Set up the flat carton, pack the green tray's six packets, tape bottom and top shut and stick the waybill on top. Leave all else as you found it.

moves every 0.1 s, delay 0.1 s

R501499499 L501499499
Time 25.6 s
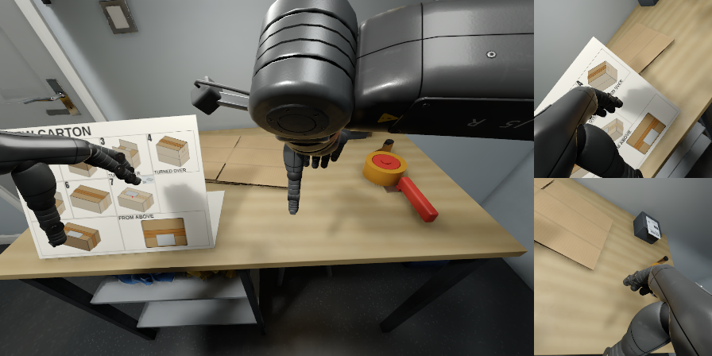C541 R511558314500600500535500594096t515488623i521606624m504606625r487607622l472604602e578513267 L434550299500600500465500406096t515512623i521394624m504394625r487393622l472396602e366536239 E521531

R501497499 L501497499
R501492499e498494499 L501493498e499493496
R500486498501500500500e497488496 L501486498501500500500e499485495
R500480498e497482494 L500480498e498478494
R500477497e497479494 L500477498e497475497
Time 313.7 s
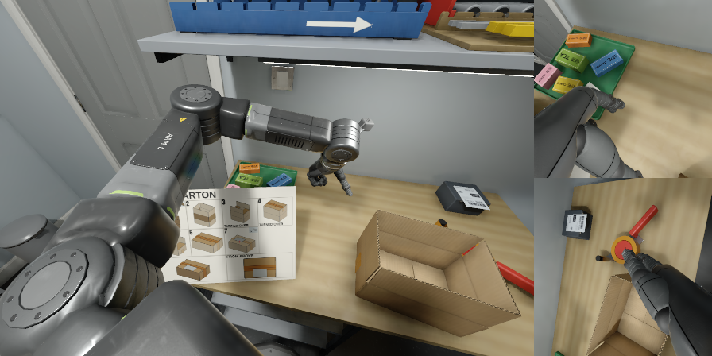C542 R630580291459538583569572501030t555604574i527644597m504653602r482645597l460622585e616597196 L548609362543590491552468421096t515510624i524399626m506396625r490460566l479461560e463545347 E537542

R542503460 L471522545503498505500t500497500i500501499m500505500r499500500e489507501
R542503460 L472521546503497505500t500498500
R543502460 L472522545503498505500t500502499i500501499m500504500r500500501
R542504461 L471523545503498506500i500504500m500505500l501500500
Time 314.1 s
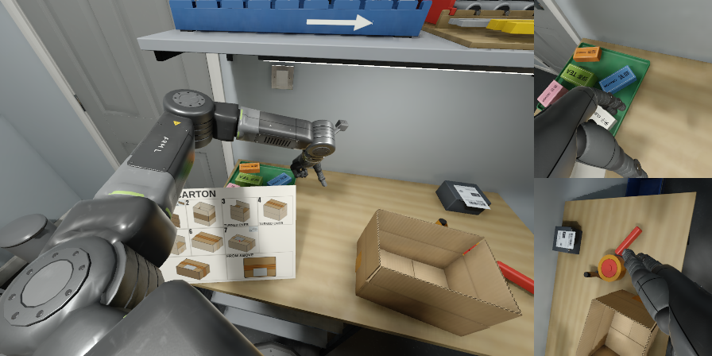C542 R650581274459538583569572501030t555604574i527644597m504653602r482645597l460622585e616593182 L536618383535593496556476421088t515504625i524401625m506400625r490460566l478461559e458549348 E537542

R542503461 L471523545504498506500i500505500m500505500
R542503461 L472522545504497506500t500500499i500505500m500504500e504511500
R542503460 L472522545503497505500t500497500i500504500m500504500e507511500
R540503462 L472522544503498505500i500505500m500505500
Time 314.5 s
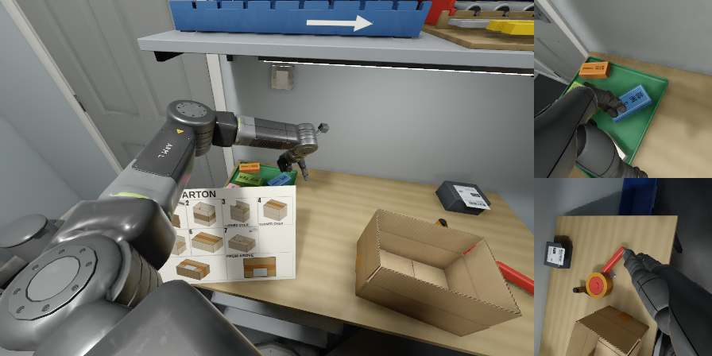C542 R667583259458538583569572501030t555604574i527644597m504653602r482645597l460622585e617589177 L525628401527596501560484422082t515503625i523407625m506406625r490460566l479461559e459554348 E537542

R529501471 L472522545503498505500t500496500m500505500
R517500482 L473522542504498505500
R506499493 L482514528503498503500t500497500
R501499498 Lt500497500
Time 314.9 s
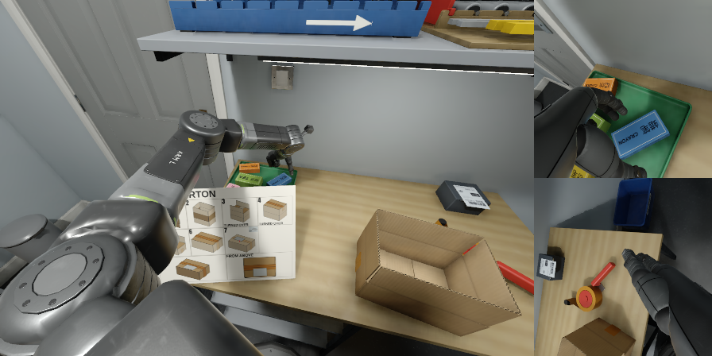C542 R678584249459538583569572501030t555604574i527644597m504653602r482645597l460622585e618585176 L514637418521598505563490423073t515499625i523411625m506411625r490460566l479461559e463561348 E537542

Li500502500m500502500
Lt500490500i500506500m500506499r500500498l500500499
L499499499500500500500t500500499i500499500m500500499r500500499l500501500
Lt500501500m500498500l500500501
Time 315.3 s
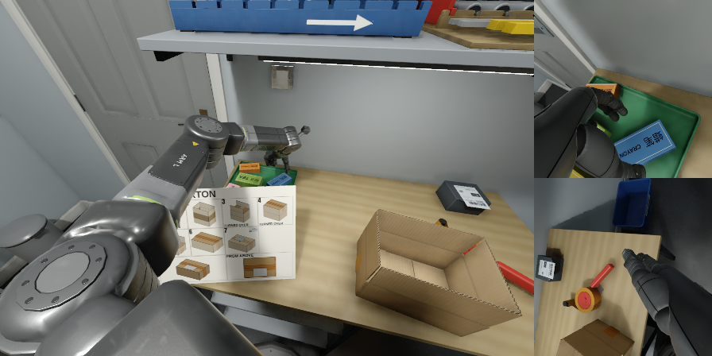C542 R678584248459538583569572501030t555604574i527644597m504653602r482645597l460622585e618585176 L513637419520598506564491423066t515495625i523414625m506413625r490460566l479461559e463561348 E537542

Lr500500501l500500501
Lt500501500i500499500
hold
R498498500 L499500500
hold
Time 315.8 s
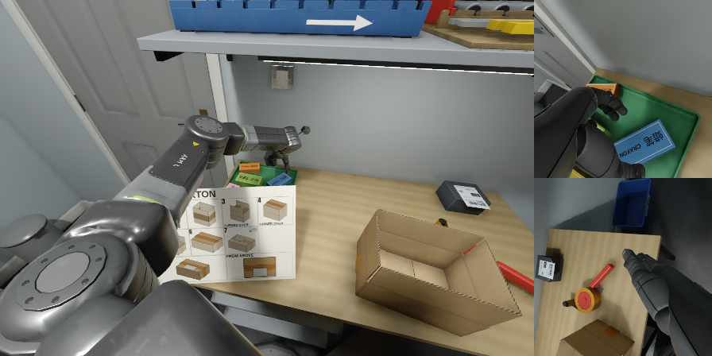C542 R678584248459538583569572501030t555604574i527644597m504653602r482645597l460622585e618585176 L513637419520598506564491423069t515495624i523411626m506411625r490460566l479461560e463561347 E537542

R498498500
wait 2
L499515500
L499532500
L500541500500501500500e517523495
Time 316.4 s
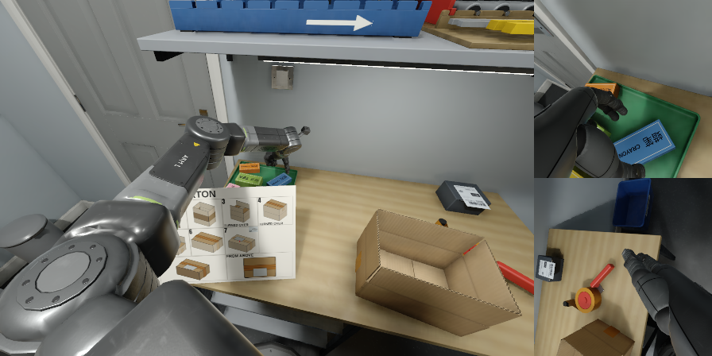C542 R678583248459538583569572501030t555604574i527644597m504653602r482645597l460622585e619585176 L514641419520598506564491423069t515495624i523411626m506411625r490460566l479461560e465565347 E537542

L501538500
L500532500
L498527499
L498515500
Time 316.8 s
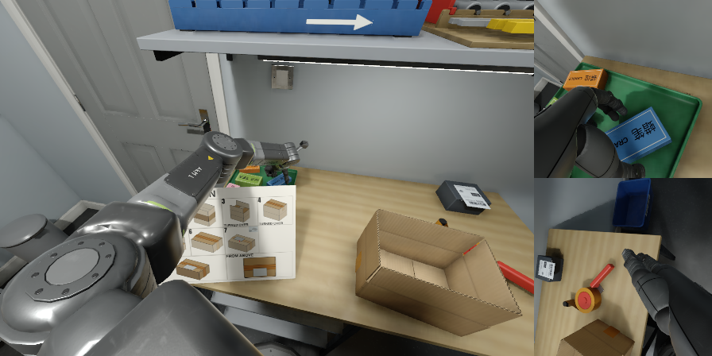C542 R678583248459538583569572501030t555604574i527644597m504653602r482645597l460622585e618585176 L514656419520598505563491423069t515495624i523411626m506411625r490460566l479461560e471573344 E537542

hold
hold
Lt500497500i500502500m500503500
Lt500495500i500504500m500505500
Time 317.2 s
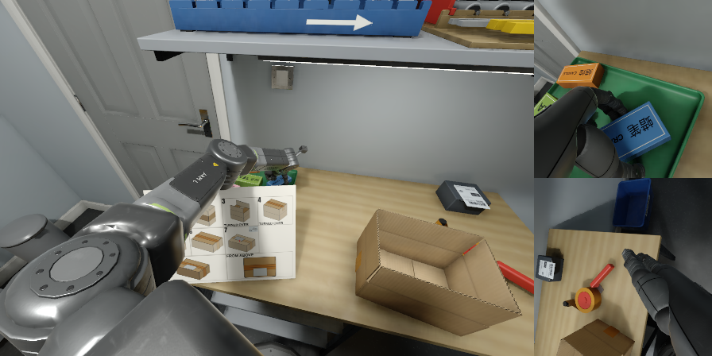C542 R678583249459538583569572501030t555604574i527644597m504653602r482645597l460622585e619585176 L514658419520598506563492423068t515495624i523412626m506412625r490460566l479461560e472574344 E537542

Li500504500
Lt500495500i500504500m500505500
L499500499t500496500i500505500m500505500
Lt500496500
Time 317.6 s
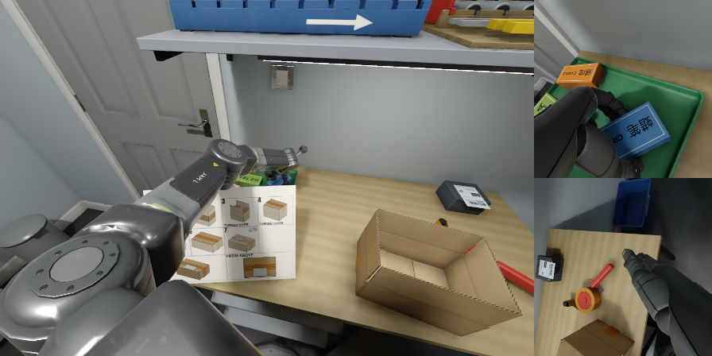C542 R678583248459538583569572501030t555604574i527644597m504653602r482645597l460622585e618585176 L514658419520598506563492423057t515489624i523417626m506417625r490460566l479461560e472574344 E537542

Lt500496500i500505500m500505500
Lt500496500i500505500
Lt500498500i500501500m500501500
Lt500491499i500503499m500503499r500500498l500500498
Lt501484498i500506499m500506499r500500497
Lt501482498i499508499m500507499l501500497
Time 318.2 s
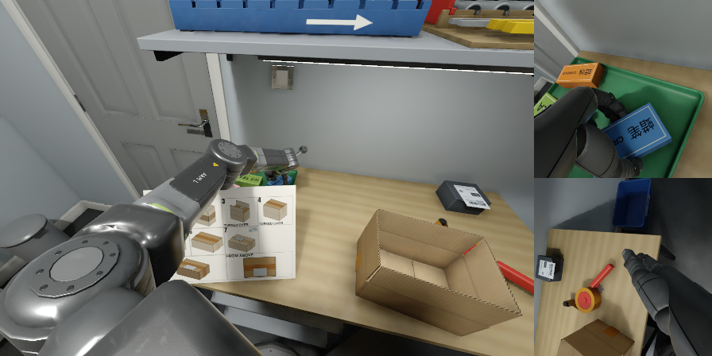C542 R678583248459538583569572501030t555604574i527644597m504653602r482645597l460622585e618585176 L514658419520598506563491423052t515487624i524420625m506420625r490460565l479461559e472574344 E537542

Lt501482497i499510499m500509499r500500497
Lr500500497l501499497
Lr500500497
Lr500500497l500500498
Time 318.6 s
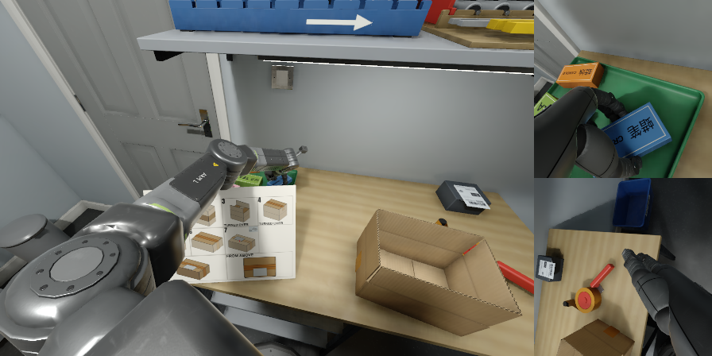C542 R678583248459538583569572501030t555604574i527644597m504653602r482645597l460622585e618585176 L514658419520598506563492423050t515486624i523420625m507420625r490460561l479460555e472574344 E537542

Lr500500497l500500498
hold
L499489500r500499498l500499498
L499471500
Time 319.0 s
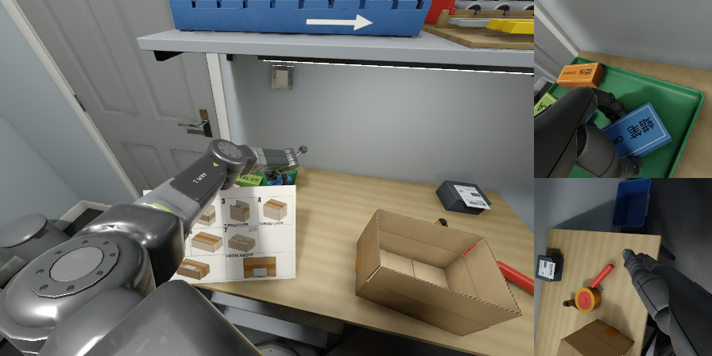C542 R678583248459538583569572501030t555604574i527644597m504653602r482645597l460622585e618585176 L514658419520598506563491423050t515486624i523420625m507420625r491460558l479460553e472574344 E537542

L502458501500502500500
L506457500500506500500m499509498r499499499l500499499
L511464500500512500500e492478505
L516469501500516500500e496480503
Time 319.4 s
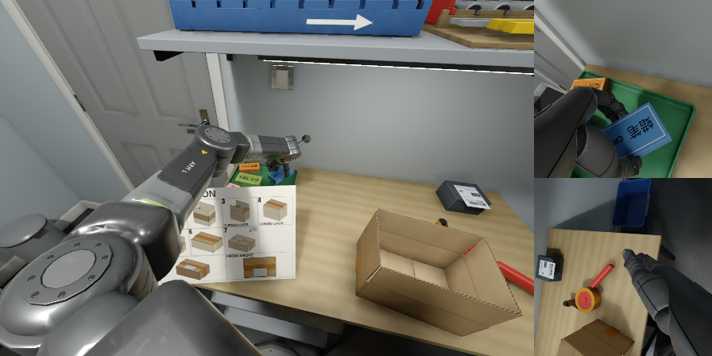C542 R678583248459538583569572501030t555604574i527644597m504653602r482645597l460622585e619585176 L517642419520598504557492418050t515486624i523420625m506420625r490459557l478459552e466564347 E537542

L519474501500519500500r500499499
L521476501500520500500
L521476501500521499500
L522476501500521499500
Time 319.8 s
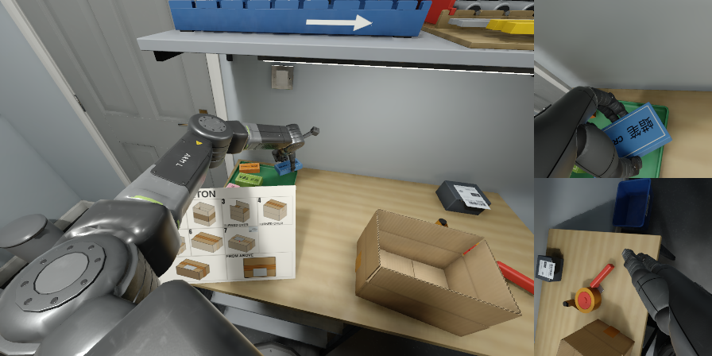C542 R678584248459538583569572501030t555604574i527644597m504653602r482645597l460622585e618585176 L524634420520598500537492407050t515486624i523420625m506420625r490458556l478458551e465560347 E537542

L523477499500521499500
L524477496500521500500
L525476492500521500500
L526476487500521500500
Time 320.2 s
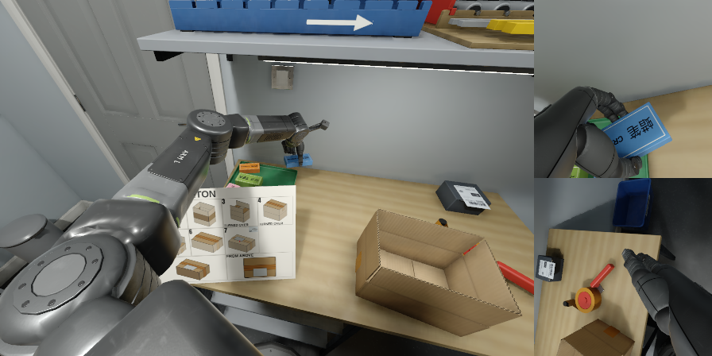C542 R678584248459538583569572501030t555604574i527644597m504653602r482645597l460622585e618585176 L535624418519598493505492400050t515486624i523420625m506420625r490458556l478458551e466557347 E537542

L529477480500521499500
L531478472500521500500e504487500
L532477466500521500500
L534477462500521500500
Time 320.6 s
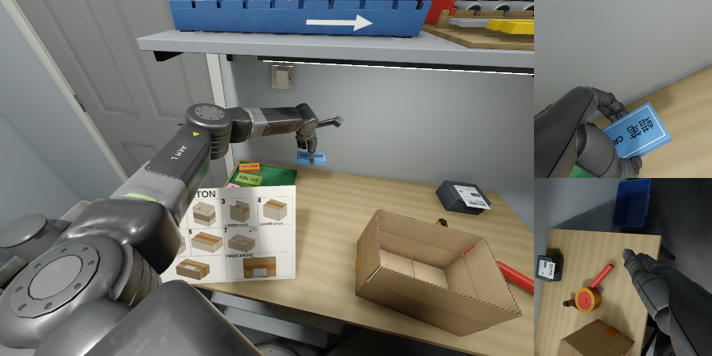C542 R678584248459538583569572501030t555604574i527644597m504653602r482645597l460622585e618585176 L545617410517598488480492402050t515486624i523420625m506420625r490458556l478458551e467554347 E537542

L535477460500521499500
L535478460499521500500
L534477460499521500500
L534477459500521500500e516492497
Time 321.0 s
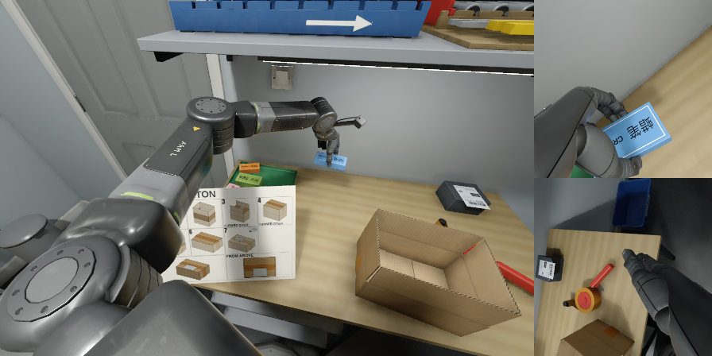C542 R678584248459538583569572501030t555604574i527644597m504653602r482645597l460622585e618585176 L561607393512598483450491414050t515486624i523420625m506420625r490458556l478458551e471550347 E537542

L535477459500521499500e519490496
L535478459500521499500
L534477460499521500500
L534478461499521500500
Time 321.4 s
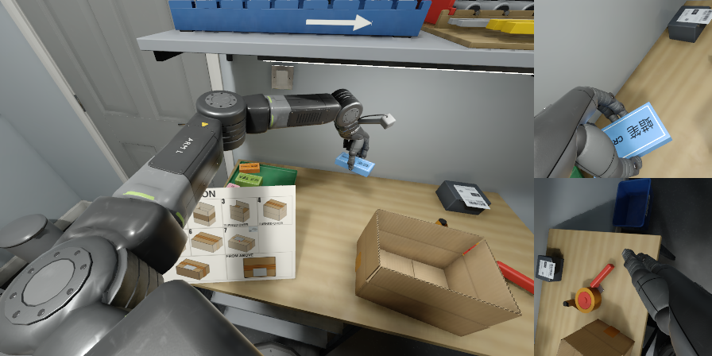C542 R678583248459538583569572501030t555604574i527644597m504653602r482645597l460622585e618585176 L575599377507598481428492431050t515486624i523420625m506420625r490458556l478458551e478547345 E537542

L534478460500521500500
L532481460500521499500e528494489
L528485460500520499500e526496489
L523491459500521499500
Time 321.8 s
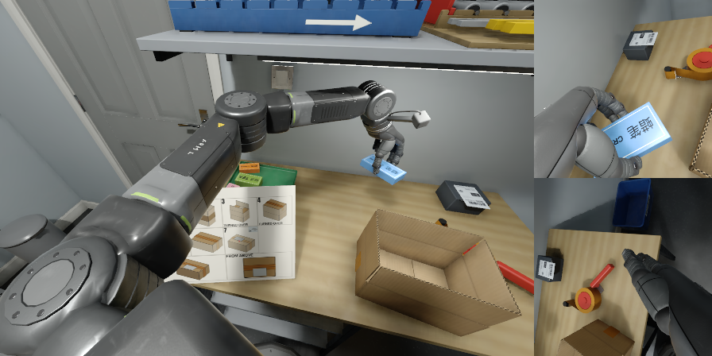C542 R678583249459538583569572501030t555604574i527644597m504653602r482645597l460622585e618585176 L588592361501598479411492455050t515486624i523420625m506420625r490458556l478458551e489545341 E537542

L517497459500521500500
L511503460500521500500
L508508460499521500500
L505512460499521500500
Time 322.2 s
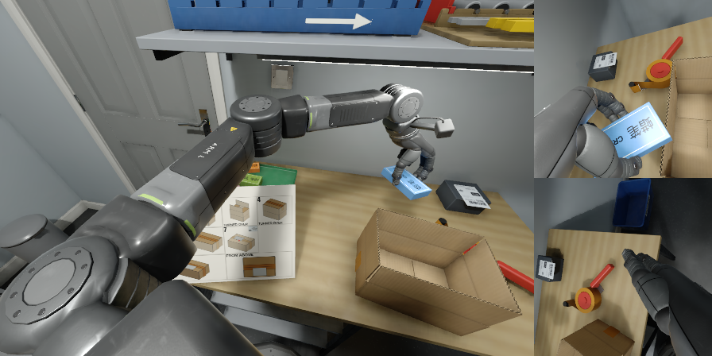C542 R678583249459538583569572501030t555604574i527644597m504653602r482645597l460622585e618585176 L594592345495598480402491482050t515486624i523420625m506420625r490458556l478458551e495548339 E537542

L504513459500521500500
L504514459500521500500
L504513459500521499500e515510492
L504513459499521500500e514508490
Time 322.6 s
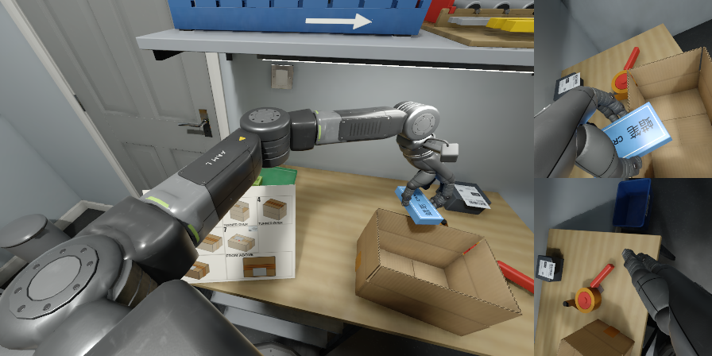C542 R678583249459538583569572501030t555604574i527644597m504653602r482645597l460622585e618585176 L596598331490598482401491507050t515486624i523420625m506420625r490458556l478458551e498551337 E537542

L503514461500520500500
L502517463500519500500
L502522469500515499500
L501534481500510500500
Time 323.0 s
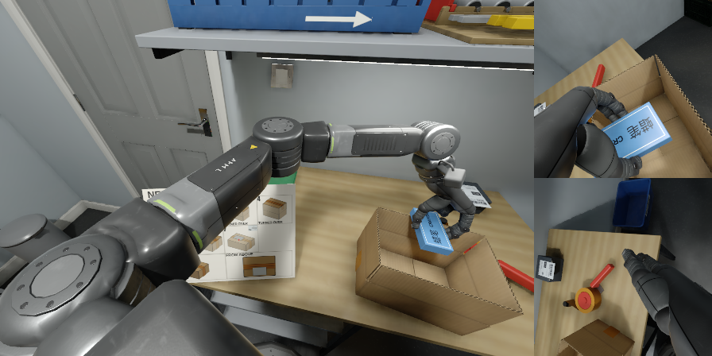C542 R678582249459538583569572501030t555604574i527644597m504653602r482645597l460622585e618585176 L597604315486598485407492536050t515486624i523420625m506420625r490458556l478458551e504556333 E537542

L499545491
L499550497
L498553500e504527491
L498554500e506528488
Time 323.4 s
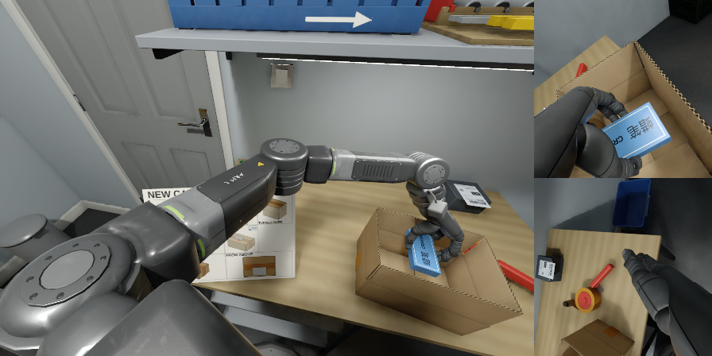C542 R677583249459538583569572501030t555604574i527644597m504653602r482645597l460622585e618585176 L598624313484598486408491539050t515486624i523420625m506420625r490458556l478458551e506568330 E537542

L498554499e506528486
L499554499e507530483
L499548500500500499500e508526483
L499538500
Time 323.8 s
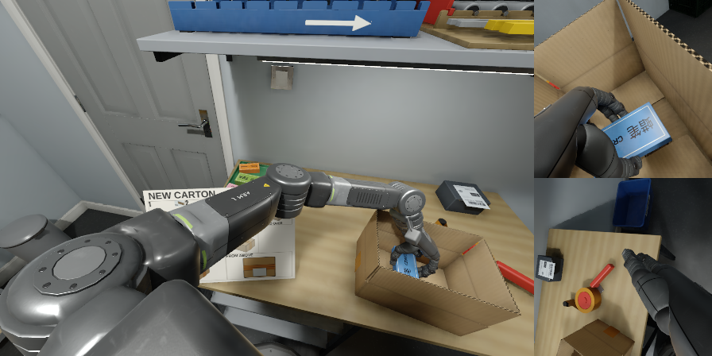C542 R678584249459538583569572501030t555604574i527644597m504653602r482645597l460622585e618585176 L598646313485598485408491539050t515486624i523420625m506420625r490458556l478458551e509580324 E537542

L498529500
L498523500
L498517500
hold
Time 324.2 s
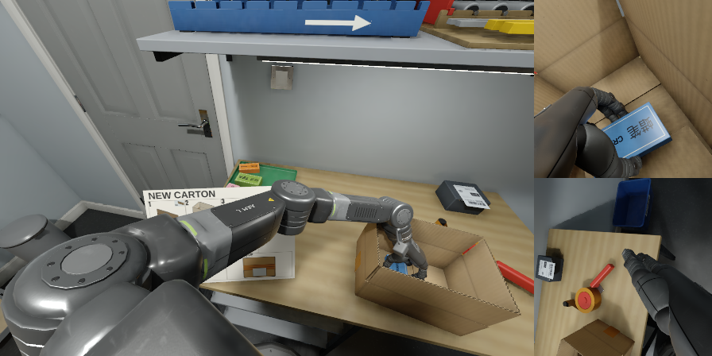C542 R678584249459538583569572501030t555604574i527644597m504653602r482645597l460622585e618585176 L597656313485598485408492539050t515486624i523420625m506420625r490458556l478458551e510584320 E537542

hold
hold
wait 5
Lt500491499i500505500m500505499
Lt500501500i500501500m500501500
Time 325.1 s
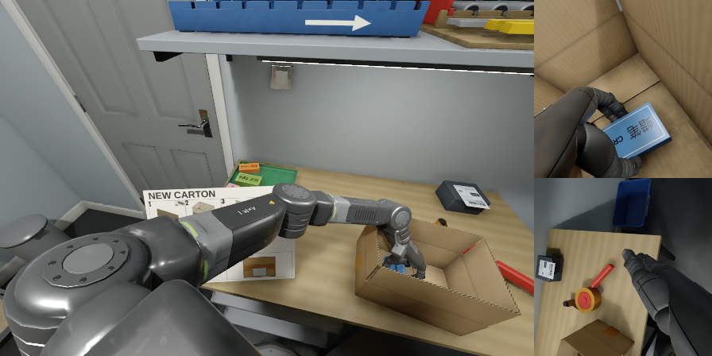C542 R678584249459538583569572501030t555604574i527644597m504653602r482645597l460622585e618585176 L597657313485598486408492539050t515486624i523420625m506420625r490458556l478458551e511585319 E537542

Li500499500m500499500
Lt500501500i500498500m500498500
Lt500501500i500497500m500497500
Lt500502500i500497500m500497500
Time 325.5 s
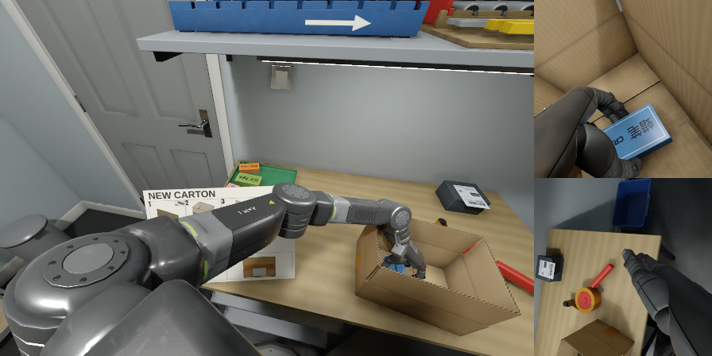C542 R678584249459538583569572501030t555604574i527644597m504653602r482645597l460622585e618585176 L598657313485598486408492539055t515488624i524418625m506418625r490458556l478458551e511585319 E537542

Lt500505500i500496500m500496500r500500503l500501501
Lt500504500r500501504l501503503
Lr500503505l501502505
Lr500501505l500501503
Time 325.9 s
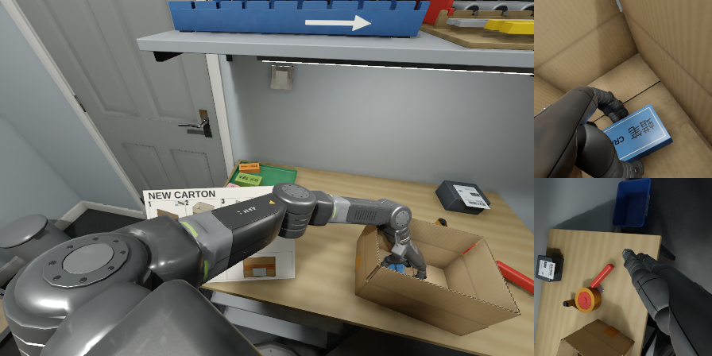C542 R678584249459538583569572501030t555604574i527644597m504653602r482645597l460622585e618585176 L598657313485598486408492539062t515492624i524415625m506415625r490459559l479460553e511585319 E537542

L498491499r500501504l500500502
L498479499r500499503l500500502
L499465500r500500502
L499455500r500500502
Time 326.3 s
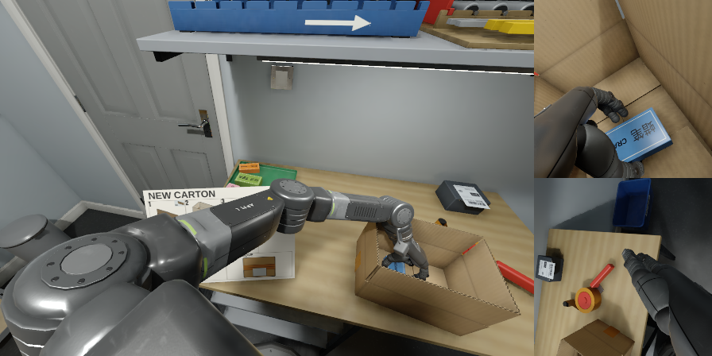C542 R678584249459538583569572501030t555604574i527644597m504653602r482645597l460622585e618585176 L597651313485598486408492539063t515493624i524414625m506415625r490460564l478461557e509582323 E537542

L499447500l500500502e496470517
L498442500
L498440500
L498439499
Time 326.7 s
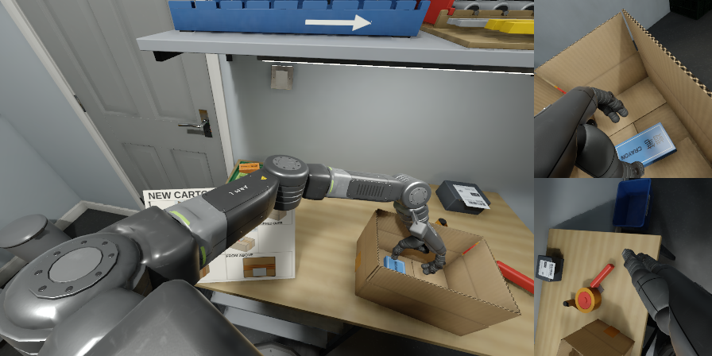C542 R678583249459538583569572501030t555604574i527644597m504653602r482645597l460622585e618585176 L597629313485598486408492539063t515493624i524414625m506415625r490460566l478461559e506570330 E537542

L498440500e499467507
L495443502500499501500
L486455510500495501500
L473474520501490500500
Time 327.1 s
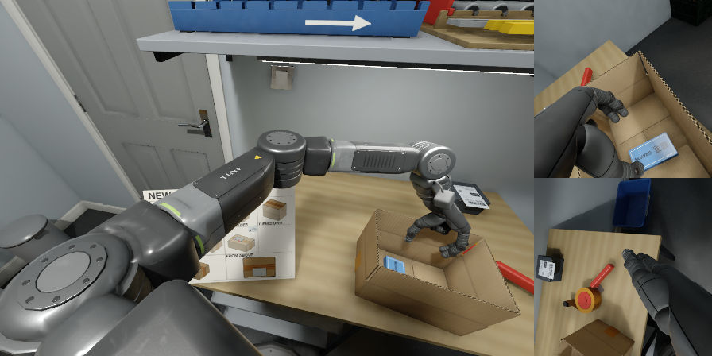C542 R678584249459538583569572501030t555604574i527644597m504653602r482645597l460622585e618585176 L597609313485598486408491538063t515493624i524414625m506415625r490460566l478461559e505561332 E537542

L460490531502485500500
L453498535502482500500e447491527
L451501537502481500500e445490523
L451502536502481501500e447491517
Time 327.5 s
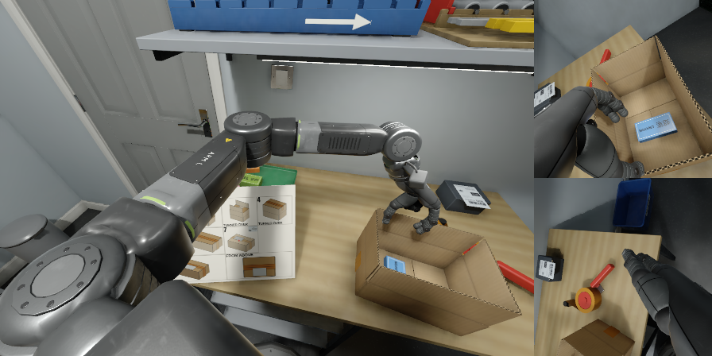C542 R678583249459538583569572501030t555604574i527644597m504653602r482645597l460622585e618585176 L579605327489598486402491515063t515493624i524414625m506415625r490460566l478461559e483554344 E537542

Re499497500 L452501536502481501500e448492513
L451502537502480500500e447493510
L451505537502481500500e449497506
L451500537502481500500
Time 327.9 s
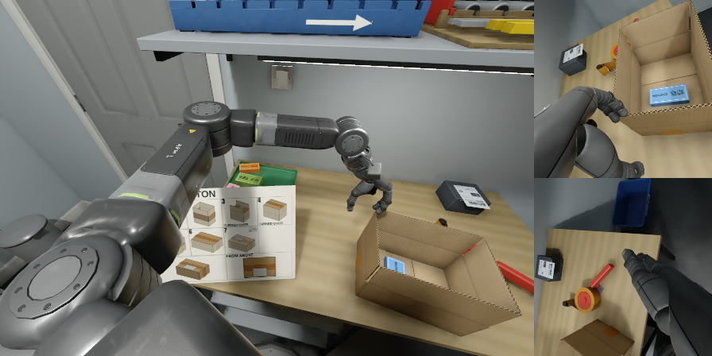C542 R678583249459538583569572501030t555604574i527644597m504653602r482645597l460622585e618585176 L561606341492599486401491488063t515493624i524414625m506415625r490460566l478461559e462552348 E537542

L451501537502481501500
L452503536502481501500
L452503536502481501500
L452503536502482501500e459498494
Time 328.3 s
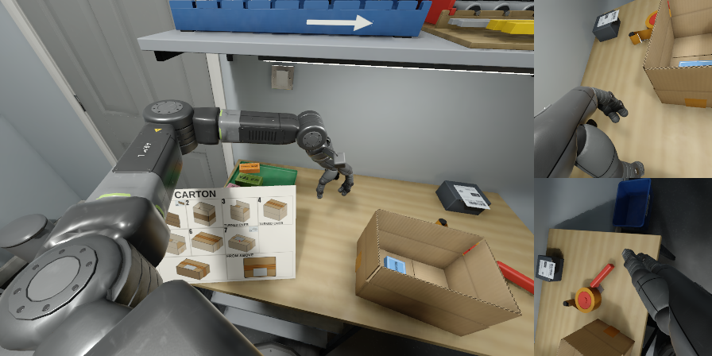C542 R678583249459538583569572501030t555604574i527644597m504653602r482645597l460622585e619585176 L543608356495599487408491462063t515493624i524414625m506415625r490460566l478461559e444552347 E537542

L451505536502483501500e461498491
L452507536502484500500e464500490
L452511535502486500500
L453515534501489501500
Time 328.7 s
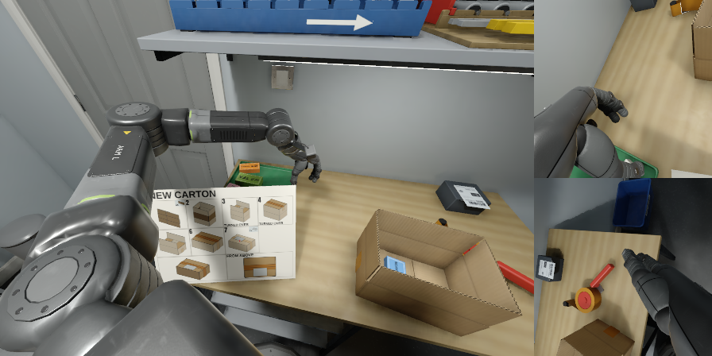C542 R678583249459538583569572501030t555604574i527644597m504653602r482645597l460622585e619585176 L527610369498599488417491444063t515493624i524414625m506415625r490460566l478461559e432552344 E537542

L454518534501490501500
L455519535501489501500
L458519537501487501500t500501500i500499500m500498500
L460520539501486502500e490502495
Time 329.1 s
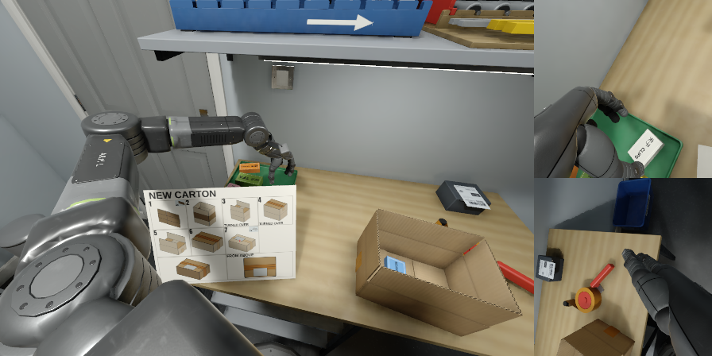C542 R678583249459538583569572501030t555604574i527644597m504653602r482645597l460622585e619585176 L507618384498599489429491431064t515493624i524414625m506414625r490460566l478461559e420555339 E537542

L462521540502484502500t500502500i500498500m500498500
L463520542502482502500i500498500
L464521543501481502500t500502500i500497500m500498500
L465521543502480502500i500498500
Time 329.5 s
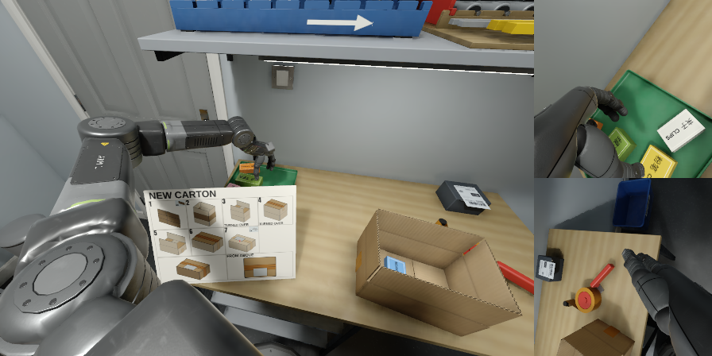C542 R678583249459538583569572501030t555604574i527644597m504653602r482645597l460622585e619585176 L494626399498599490444491418067t515494624i524412625m506412625r490460566l478461559e419556339 E537542

L465521544502480502500t500502500i500498500m500498500
L466521543502481502500e515506506
L472516535502485502500m500499500
L484508518501491501500
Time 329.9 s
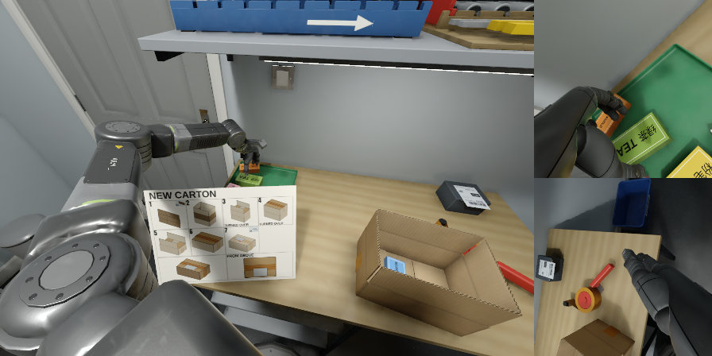C542 R678584249459538583569572501030t555604574i527644597m504653602r482645597l460622585e619585176 L480636417498600491470491405071t515496624i524410625m506410625r490460566l478461559e425560341 E537542

hold
hold
hold
hold
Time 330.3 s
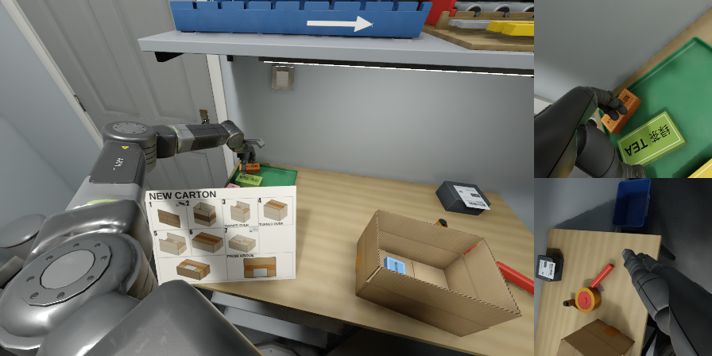C542 R678584249459538583569572501030t555604574i527644597m504653602r482645597l460622585e619585176 L478636418498600491473491404071t515496624i524410625m506410625r490460566l478461559e425560341 E537542

L500499500
L501500500
hold
hold
hold
